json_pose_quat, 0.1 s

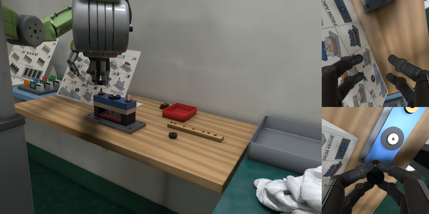R 398 112 159, 0 -1 -100, -87 -50 0, 5, tips 19 -10 146, 18 11 146, -18 10 146, -18 -10 146. L 459 280 164, 0 0 -100, -92 38 0, 43, tips 19 29 147, 18 -29 147, -18 -29 147, -18 29 147. Base. Camera -312 -575 388, 82 47 -32, 51 -86 7
{"right": {"position": [0.398, 0.112, 0.159], "rotation": [0.004, 0.866, -0.500, 0.004], "gripper": 0.005, "thumb": [0.019, -0.010, 0.146], "index": [0.018, 0.011, 0.146], "middle": [-0.018, 0.010, 0.146], "ring": [-0.018, -0.010, 0.146]}, "left": {"position": [0.459, 0.280, 0.164], "rotation": [0.001, -0.557, 0.831, -0.001], "gripper": 0.043, "thumb": [0.019, 0.029, 0.147], "index": [0.018, -0.029, 0.147], "middle": [-0.018, -0.029, 0.147], "ring": [-0.018, 0.029, 0.147]}, "base": [0.000, 0.000, 0.000]}

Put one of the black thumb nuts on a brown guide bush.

{"right": {"position": [0.397, 0.112, 0.150], "rotation": [0.001, 0.866, -0.500, 0.001], "gripper": 0.000, "thumb": [0.018, -0.001, 0.142], "index": [0.019, -0.001, 0.141], "middle": [-0.017, -0.002, 0.141], "ring": [-0.017, 0.002, 0.141]}, "left": {"position": [0.449, 0.309, 0.164], "rotation": [0.000, -0.620, 0.785, -0.001], "gripper": 0.042, "thumb": [0.019, 0.030, 0.147], "ring": [-0.018, 0.029, 0.146]}}
